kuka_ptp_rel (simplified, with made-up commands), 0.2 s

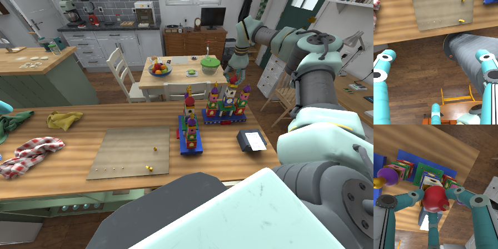R joints 110 54 -115 57 -117 103 -92, 563 -561 299, 5 -15 -99, -51 -86 11, 41, tips 0 -30 146, 26 12 146, -25 8 145. L joints 136 49 -94 104 -109 144 -85, 371 259 532, 0 0 -100, 0 -100 0, 142, tips 0 82 147, 71 -41 147, -71 -41 147. Torso joints 500. Base. Head -26 49. Camera 96 -34 671, 58 -28 -76, -44 -90 0

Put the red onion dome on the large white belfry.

R: PTP_REL {A1 1.38, A2 2.87, A3 -0.10, A4 8.82, A5 -4.58, A6 -2.83, A7 7.95}
R: GRIP(24.8)
R: SET_thumb({thumb_x 0.0, thumb_y 2.6, thumb_z -1.8})
R: SET_index({index_x -2.7, index_y -1.4, index_z -2.0})
R: SET_middle({middle_x 0.3, middle_y 2.1, middle_z -0.2})
L: PTP_REL {A1 0.05, A2 0.08, A3 0.04, A4 0.10, A5 0.02, A6 0.03, A7 0.03}
